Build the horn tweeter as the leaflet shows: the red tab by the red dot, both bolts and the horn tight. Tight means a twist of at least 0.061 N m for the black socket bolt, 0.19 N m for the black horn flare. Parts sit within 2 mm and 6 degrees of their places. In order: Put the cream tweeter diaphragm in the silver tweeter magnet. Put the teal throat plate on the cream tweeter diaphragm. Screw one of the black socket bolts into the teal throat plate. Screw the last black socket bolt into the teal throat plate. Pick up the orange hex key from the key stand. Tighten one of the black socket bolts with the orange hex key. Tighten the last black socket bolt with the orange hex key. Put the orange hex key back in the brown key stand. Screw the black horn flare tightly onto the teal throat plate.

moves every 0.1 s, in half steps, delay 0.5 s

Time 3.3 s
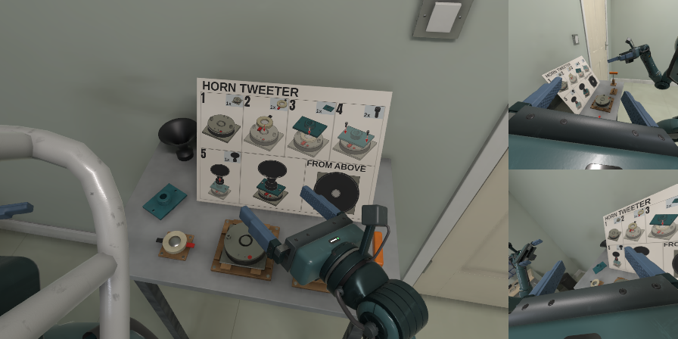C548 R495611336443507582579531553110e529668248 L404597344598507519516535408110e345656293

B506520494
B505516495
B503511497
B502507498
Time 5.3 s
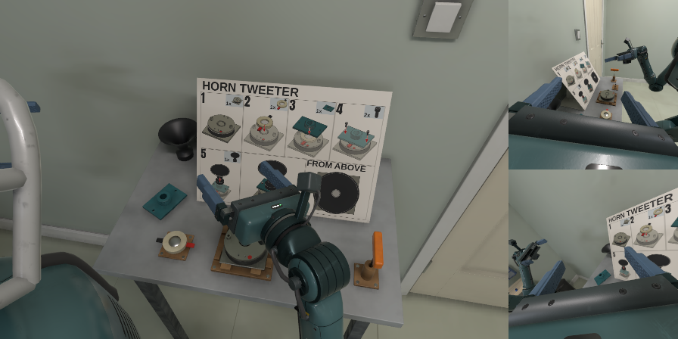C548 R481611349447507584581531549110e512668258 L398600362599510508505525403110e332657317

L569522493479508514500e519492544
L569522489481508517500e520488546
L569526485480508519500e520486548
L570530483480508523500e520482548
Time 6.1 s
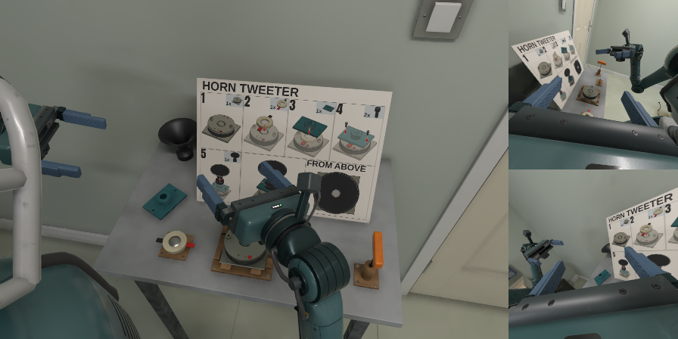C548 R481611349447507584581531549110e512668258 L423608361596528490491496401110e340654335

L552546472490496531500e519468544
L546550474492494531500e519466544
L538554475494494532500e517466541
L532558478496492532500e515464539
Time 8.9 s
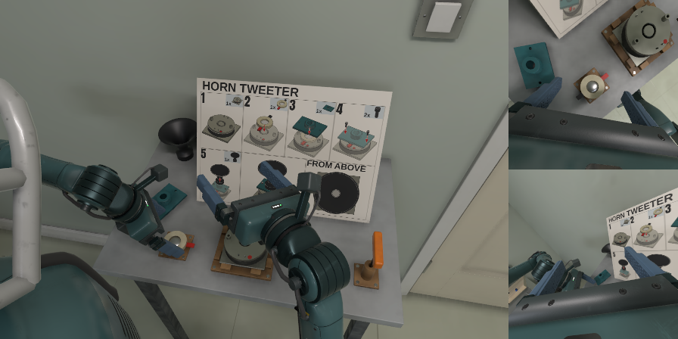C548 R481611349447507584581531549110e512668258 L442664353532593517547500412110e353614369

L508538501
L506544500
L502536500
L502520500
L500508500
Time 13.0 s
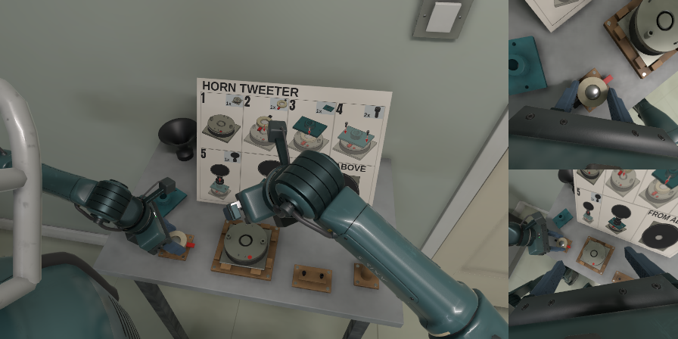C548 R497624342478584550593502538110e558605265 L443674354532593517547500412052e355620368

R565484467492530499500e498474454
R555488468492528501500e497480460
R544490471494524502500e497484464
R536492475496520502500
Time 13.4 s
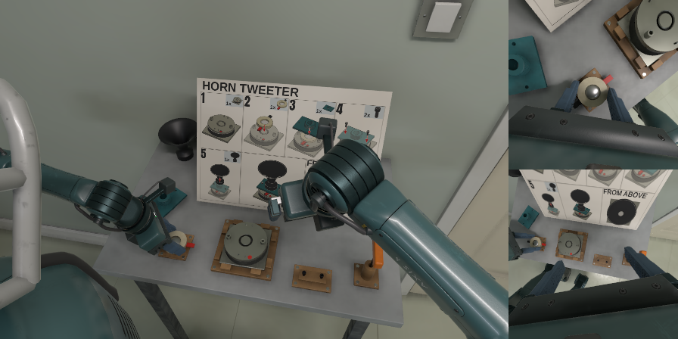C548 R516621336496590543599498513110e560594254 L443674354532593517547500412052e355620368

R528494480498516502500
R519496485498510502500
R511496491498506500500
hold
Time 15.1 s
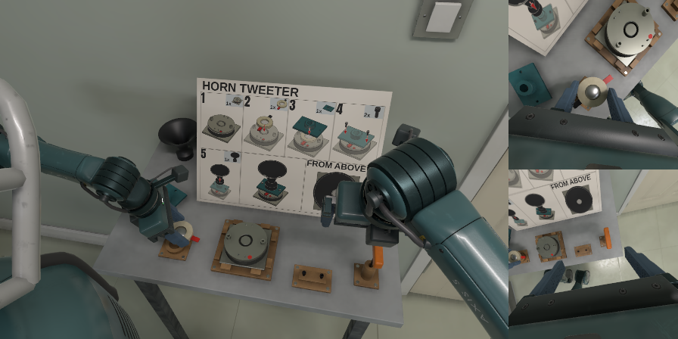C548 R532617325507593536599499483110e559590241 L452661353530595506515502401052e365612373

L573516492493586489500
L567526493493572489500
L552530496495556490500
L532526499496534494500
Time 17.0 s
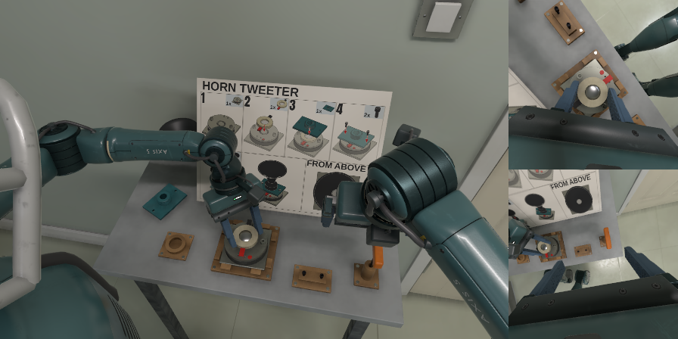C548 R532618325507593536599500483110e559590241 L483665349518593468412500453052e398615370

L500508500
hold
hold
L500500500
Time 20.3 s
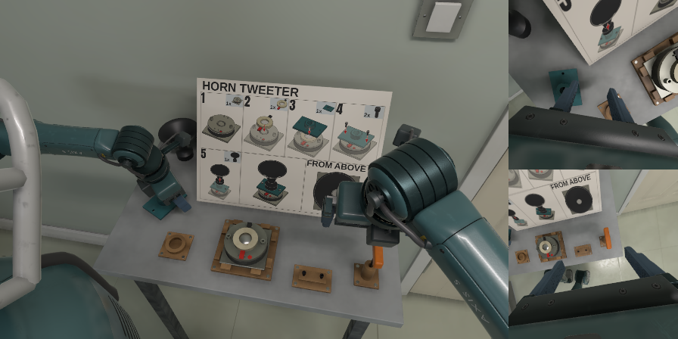C548 R532618325507593536599500483110e559590241 L441664378517596524568506427054e357610371

L496510502
hold
hold
L500500500
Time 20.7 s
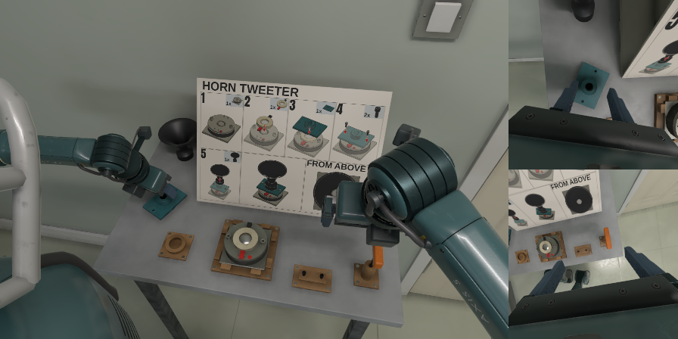C548 R532617325507593536599500483110e559590241 L431667385515592536592501460054e348611368

L500502500
L500508500
L502518500
L502526500
L502530500
L500524500
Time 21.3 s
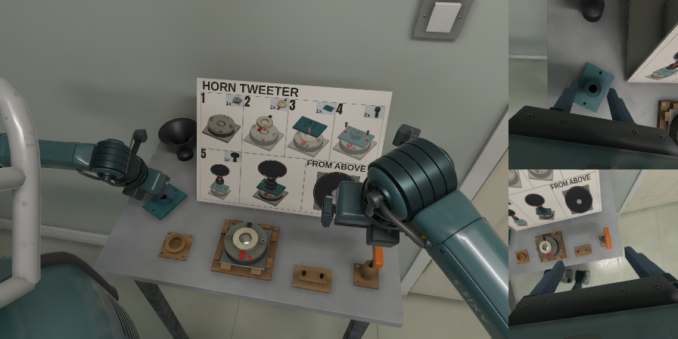C548 R532618325507593536599500483110e559590241 L431668385514592537593501463054e348612368

L500516500
hold
hold
hold
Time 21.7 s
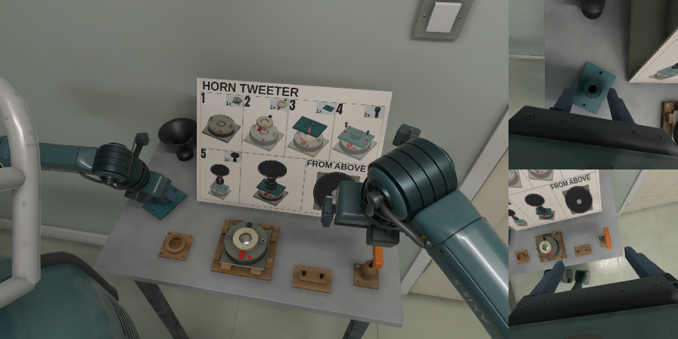C548 R532618325507593536599500483110e559590241 L431672385514592537593501462054e348614367

L500500500500500498471
hold
L500500500
hold
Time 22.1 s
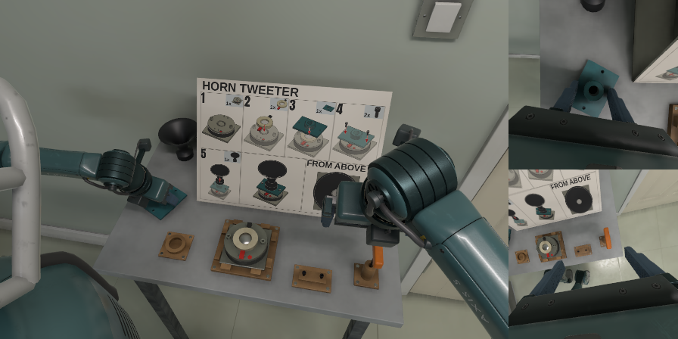C548 R532617325507593536599500483110e559590241 L431675385514592537593501462054e349615367

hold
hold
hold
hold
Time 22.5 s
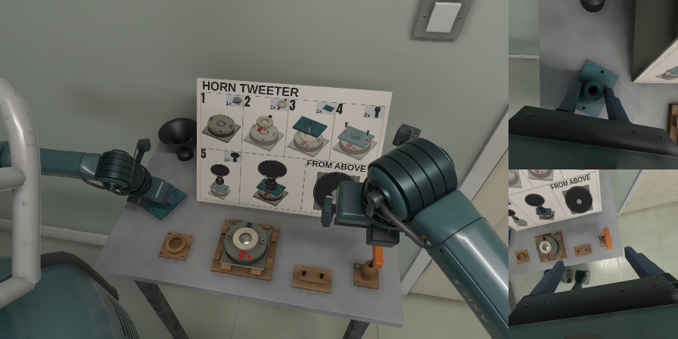C548 R532617325507593536599500483110e559590241 L431675385515592537593500462034e348615367

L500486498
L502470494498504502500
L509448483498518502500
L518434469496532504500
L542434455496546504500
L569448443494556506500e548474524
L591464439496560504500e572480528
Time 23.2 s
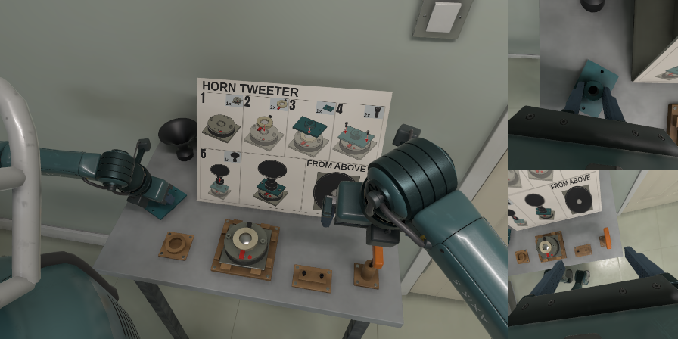C548 R532618325507593536599500483110e559590241 L431673385515592537593500462033e348614367

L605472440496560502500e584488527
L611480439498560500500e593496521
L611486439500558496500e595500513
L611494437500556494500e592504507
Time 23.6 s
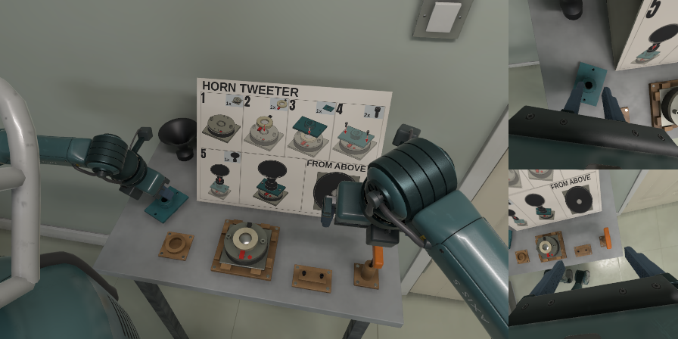C548 R532617325507593536599499483110e559590241 L437661377521593529580501439027e353609370

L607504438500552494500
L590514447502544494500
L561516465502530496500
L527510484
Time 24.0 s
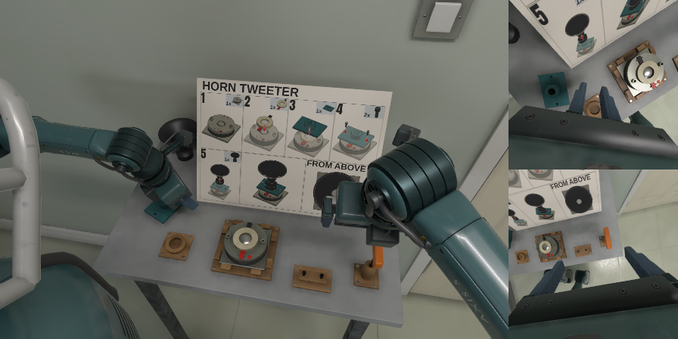C548 R532618325507593536599499483110e559590241 L459655364530594516547500411025e372607374

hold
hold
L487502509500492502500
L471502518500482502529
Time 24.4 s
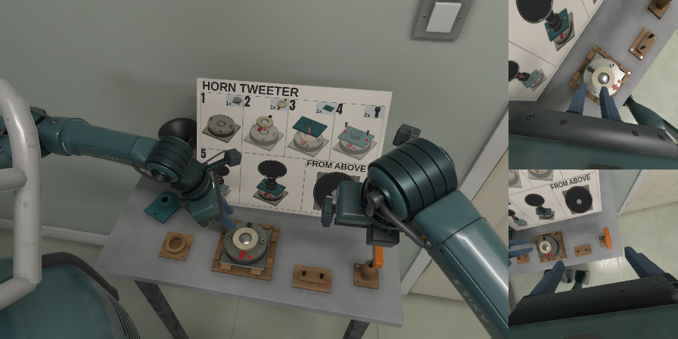C548 R532618325507593536599500483110e559590241 L479657352537593505513500401025e388609374

L445506534498466504500
L424510548498452504500
L409514557498442504500
L403514561500438504500
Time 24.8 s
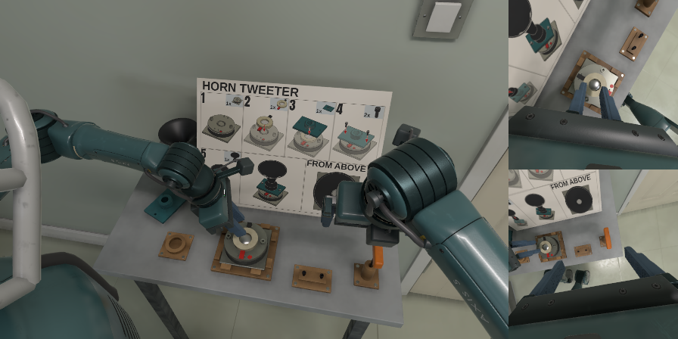C548 R532617325507593536599499483110e559590241 L481657352538593504511500401025e389609374

L403514563502438502500
L403516563502438500500
L401518560504438498500e421500484
L405518559504440498500e427496482
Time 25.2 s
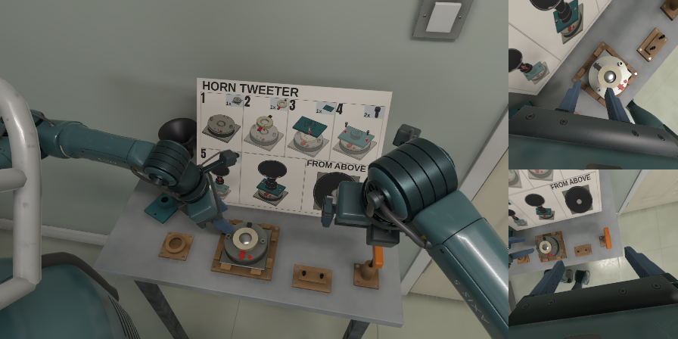C548 R532618325507593536599500483110e559590241 L468659360533594513537500407053e376610374

L422520548504450496500
L443524536504464496500
L466522521504478498500
L485518509
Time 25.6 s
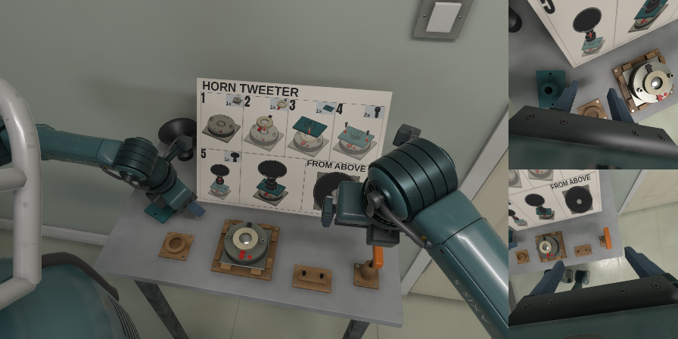C548 R532618325506593536599500483110e559590241 L448662373523594526574500433054e359611372

L496510502
L500504500
L500500500500500500500
hold
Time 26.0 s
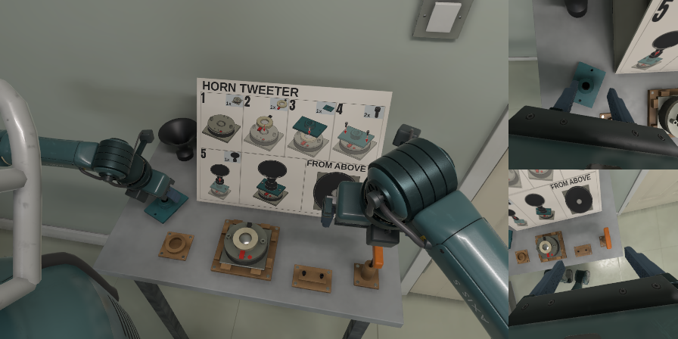C548 R532617325507593536599500483110e559590241 L433666382516592536592500460054e350612368

L502502500
L502508500
L502518500500502500500
L500526500
L500530500500502500500
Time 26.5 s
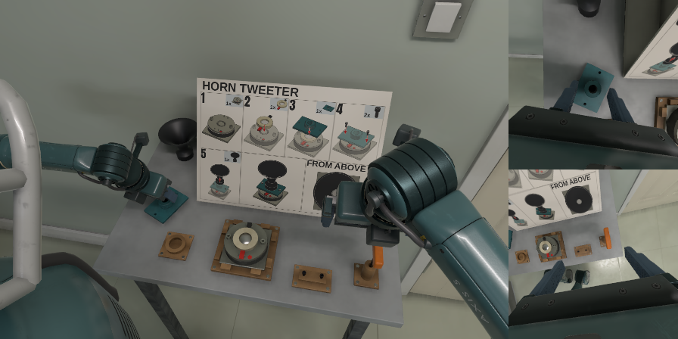C548 R532617325507593536599500483110e559590241 L432668383515592536593500463054e349613368

L500524500500502500500
L500514500
L500506500
hold
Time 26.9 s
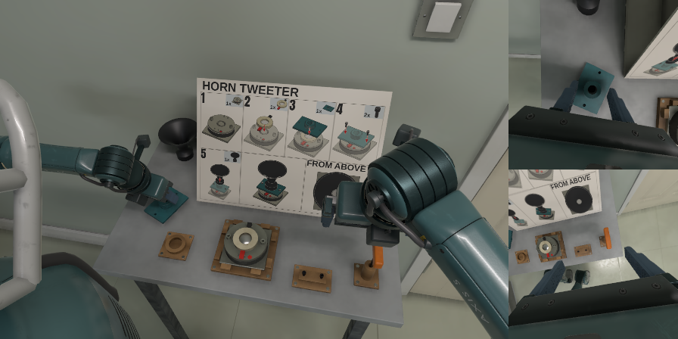C548 R532617325507593536599500483110e559590241 L432672383515592536592500462054e350614368

hold
hold
L500500500500500500471
hold
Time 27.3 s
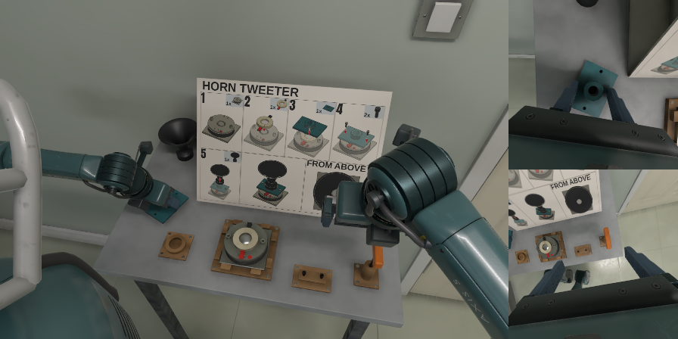C548 R532617325507593536599500483110e559590241 L432675383515592536592500461054e350616368

hold
hold
hold
hold
hold
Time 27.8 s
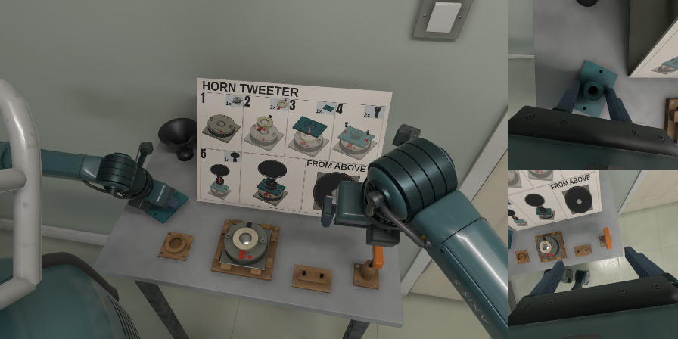C548 R532617325507593536599500483110e559590241 L432675383515592536592500461040e350616368

hold
L500490500
L500480500
L500474500
L500476500
L500484500
hold
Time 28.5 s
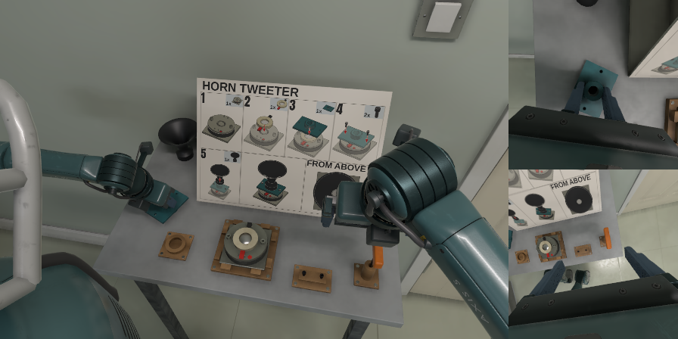C548 R532618325507593536599500483110e559590241 L432675383515592536592500461033e350616368

hold
hold
L502490498
L506478496500504500500
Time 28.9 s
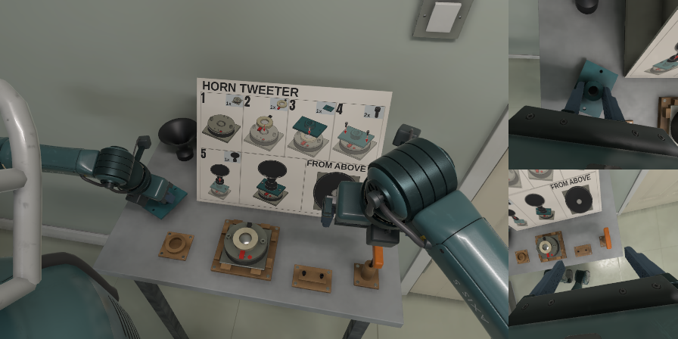C548 R532617325507593536599500483110e559590241 L432670383515592536592500461033e349614368

L521464486498514502500
L538456473496528504500
L562454457496544504500e547476520
L579458444494556504500e558476523
L589466439496562504500
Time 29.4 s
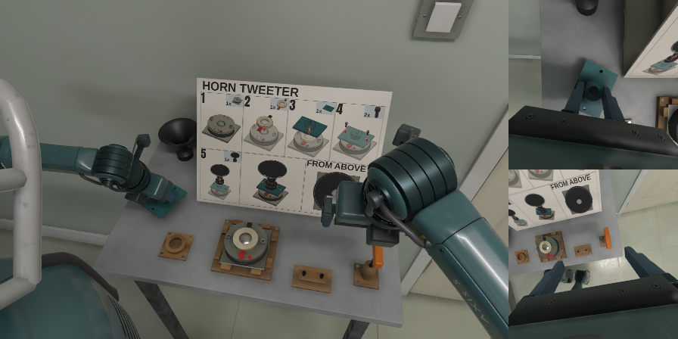C548 R532617325507593536599500483110e559590241 L433668382516592536592500460033e350613368

L595474437496564502500
L597482439498562500500
L599488442498560498500
L599496444500560494500
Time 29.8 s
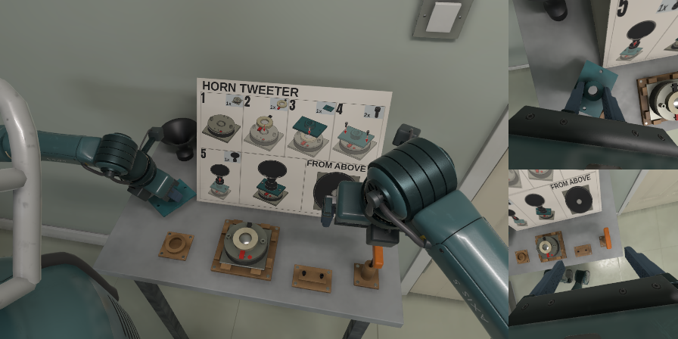C548 R532617325507593536599499483110e559590241 L444659374522594528576501436033e358609372

L595504445501558492500
L578514454502548494500
L559522467502536494500
L533522483500520496500
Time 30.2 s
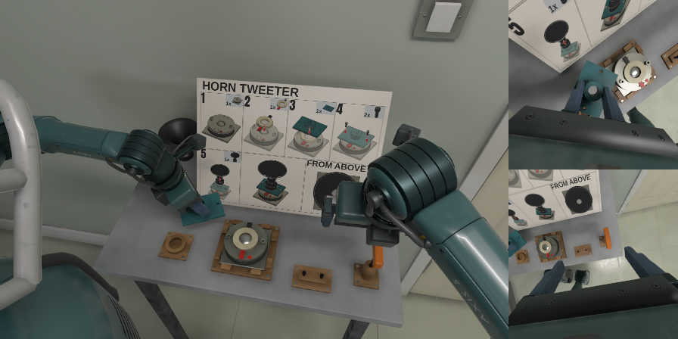C548 R532617325507593536599499483110e559590241 L464655361531594514540500408033e376608375

L515518493500508498500
L504510498
hold
L498500500
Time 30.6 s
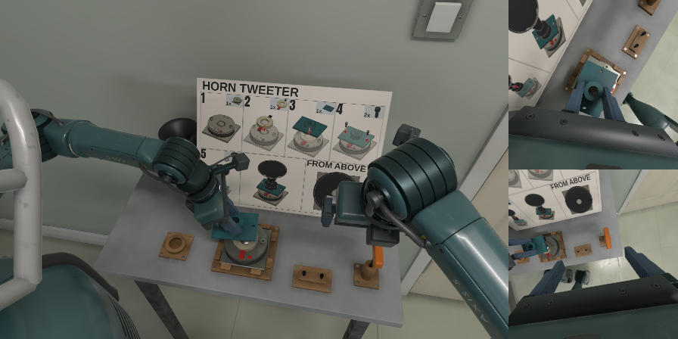C548 R532618325507593536599499483110e559590241 L481657351537593502506500400033e389610373

L498500500
hold
L500504500
L500506502
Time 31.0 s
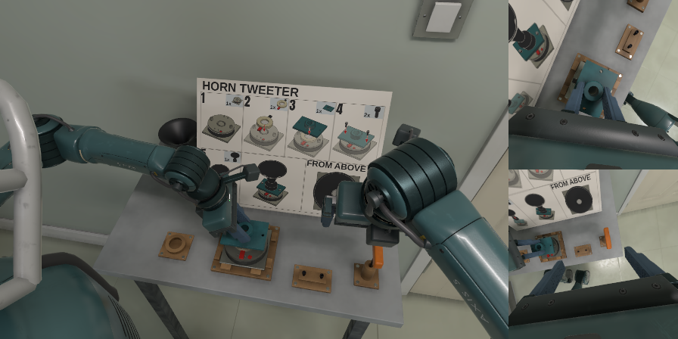C548 R532617325507593536599500483110e559590241 L483660350538592501502500400033e391612373

L500508502498502500500
L500508502
L500510500
L500510500
L500508500
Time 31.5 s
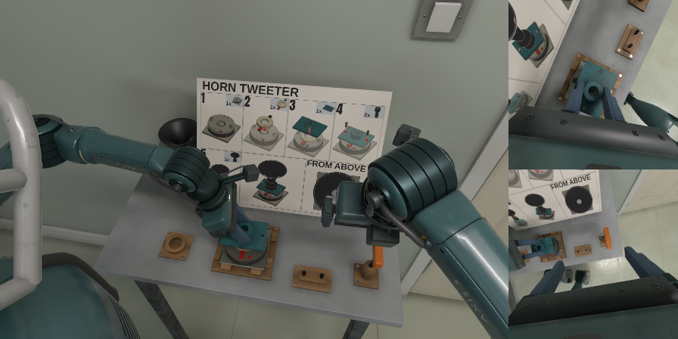C548 R532618325507593536599500483110e559590241 L483660350538592501502500400033e391612373

L500508500
L500508500
L500508498e500498500
L500506500e502496500
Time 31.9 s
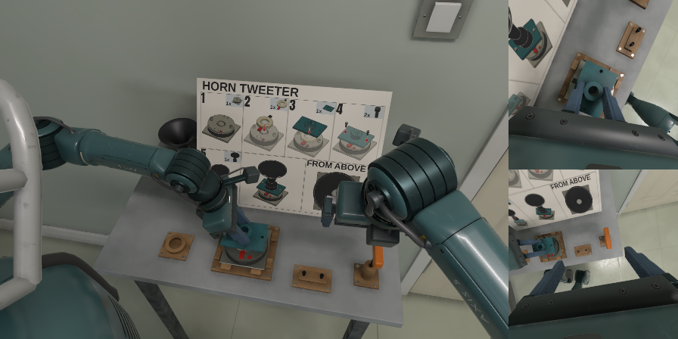C548 R532618325507593536599500483110e559590241 L483663350538592500501499400033e390613373

L500504498500500500500
hold
hold
L500500500500500500500
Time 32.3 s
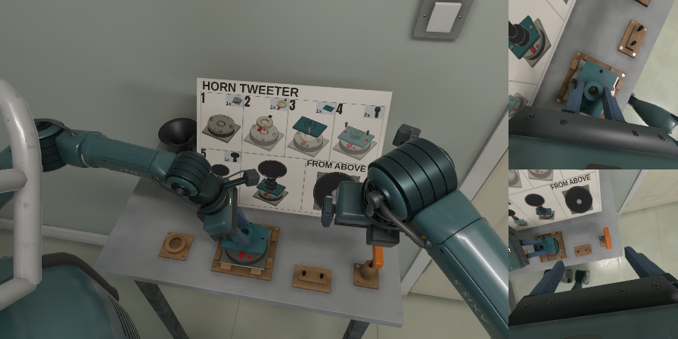C548 R532617325507593536599500483110e559590241 L483664350539592500501500400033e390614372

hold
hold
hold
L500500500500500500514
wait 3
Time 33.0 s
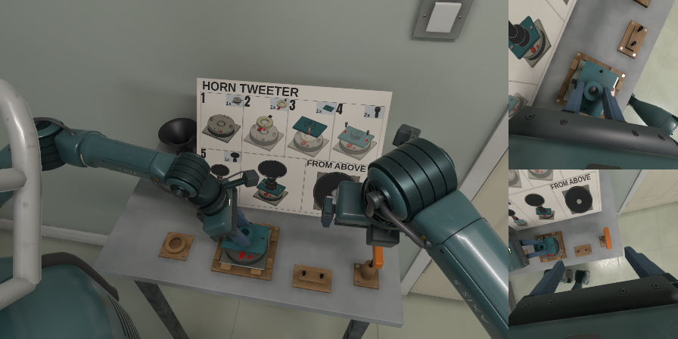C548 R532617325507593536599500483110e559590241 L483664350539592500501500400033e390613373

hold
hold
R496508502496488496500 L500490500
R492520503493470489460 L498478500
R483536507487448483460 L492462503500498502500
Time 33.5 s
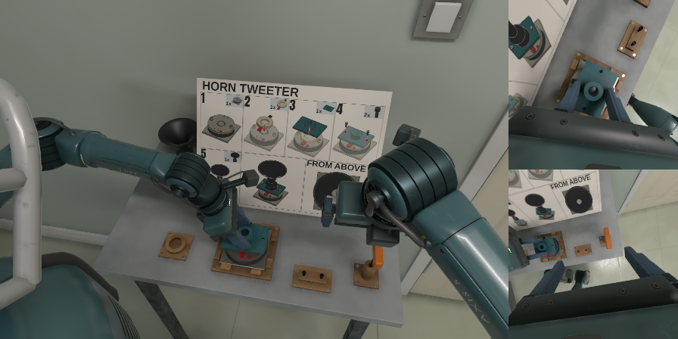C548 R532617325507593536599500483110e559590241 L483664350539592500501500400047e390613373

R477550508484428479460 L479448508500494502500
R473558508482416477460 L457446517498488502500
R473562508482410477460 L432456527498480502500
R471562510482406477460 L411464535500474502500
R473562510482406478460e501508540 L399470538500472502500
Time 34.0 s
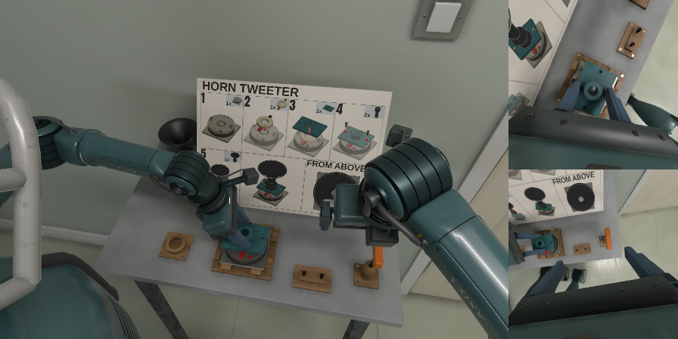C548 R531620326506594534600494498101e559591243 L483661350539592501502500400047e390611373

R473562510481406482463e499508544 L395472540500470504500
R473560510481404486500e496508546 L392474542500470504500
R471562510483404489500e497512544 L392472542500470502500
R473560510485404491500 L395474540500470500500
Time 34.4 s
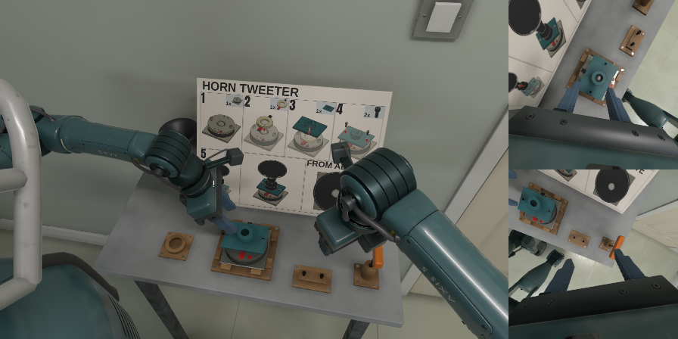C548 R526633328504597524580482557065e560593251 L472651355538592504512499401047e377606375

R471560510485404493500 L399474538500472500500
R473560508484406495500 L407476537500474502500
R477558506486420497500 L428480528500480502500
R483554507490438499500 L452488518500486500500
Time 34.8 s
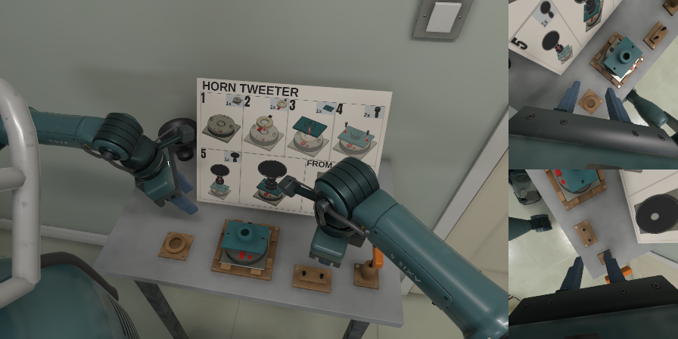C548 R520646330502599513523487596029e560595260 L450645363535593512533500406047e355602372

R490540503494462502500 L477494508
R496526502498482500500
L500500500
R500504500500500500500
